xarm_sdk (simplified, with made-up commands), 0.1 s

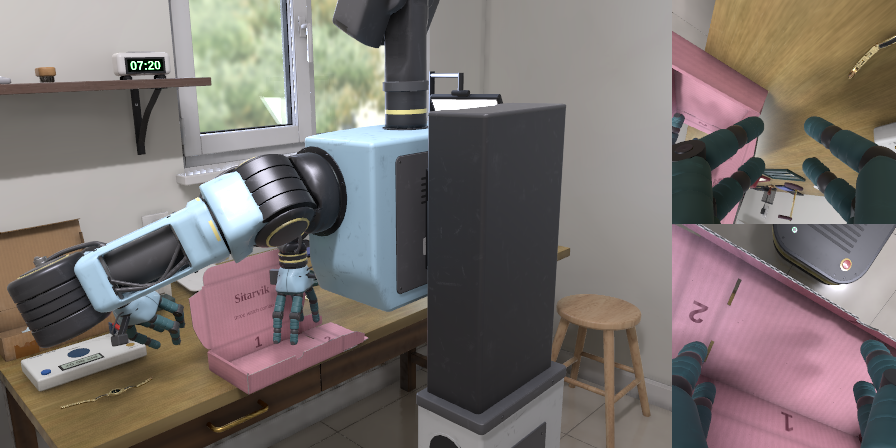R 405 -53 64, -6 3 -100, -49 87 6, 112, tips 18 -66 131, 19 66 131, -19 66 131, -19 -66 131. L 492 197 104, 14 -61 -78, 81 52 -26, 30, tips 19 23 131, 19 -23 131, -19 -23 131, -19 23 131. Base. Camera -535 673 584, 72 -65 -25, -67 -74 -3
right.set_servo_cartesian([404.9, -53.4, 64.0, 176.8, -2.1, -150.2])
right.set_gripper_position(850)
right.move_thumb(18.4, -66.2, 131.1)
right.move_index(18.6, 66.1, 130.9)
right.move_middle(-18.6, 66.1, 131.2)
right.move_ring(-18.6, -65.6, 131.2)
left.set_servo_cartesian([492.4, 197.2, 104.0, -161.6, 34.4, 133.1])
left.set_gripper_position(224)
left.move_thumb(18.9, 22.8, 131.1)
left.move_index(18.6, -22.9, 130.9)
left.move_middle(-18.6, -23.2, 130.9)
left.move_ring(-18.6, 23.4, 131.0)
base.move(0.0, 0.0, 0.0)

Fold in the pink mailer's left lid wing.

right.set_servo_cartesian([416.3, -50.7, 48.4, 178.9, -0.8, -170.2])
right.move_thumb(18.4, -65.5, 131.5)
right.move_index(18.6, 65.6, 130.9)
right.move_middle(-18.6, 65.8, 131.3)
right.move_ring(-18.6, -65.9, 131.1)
left.set_servo_cartesian([524.7, 188.7, 99.2, -165.0, 46.5, 114.9])
left.set_gripper_position(225)
left.move_index(18.6, -23.6, 131.5)
left.move_middle(-18.6, -23.5, 130.9)
left.move_ring(-18.6, 23.1, 130.9)
base.move(0.0, 0.1, 0.0)
